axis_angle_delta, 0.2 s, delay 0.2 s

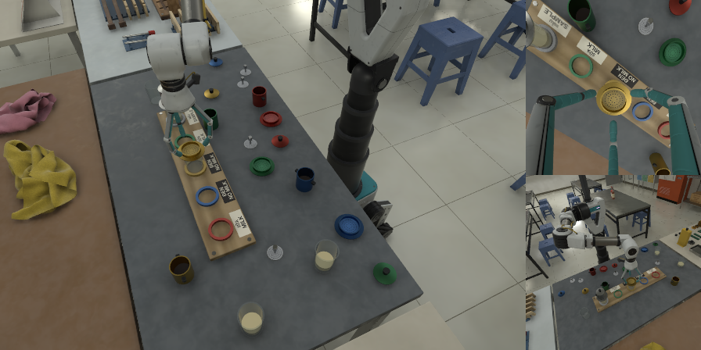R 613 -61 129, 0 0 -100, 0 100 0, 75, tips 0 -44 199, 38 22 199, -37 22 199. Base. Camera 781 655 860, -31 -54 -78, -86 51 -2

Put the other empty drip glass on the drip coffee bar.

position: -2.1 -7.3 6.3; rotation: -0.14 0.99 -0.02 0.1; gripper: 8.2; thumb: 0.0 -0.3 0.0; index: 0.3 0.1 0.0; middle: -0.3 0.2 0.0
base: 0.0 0.0 0.0
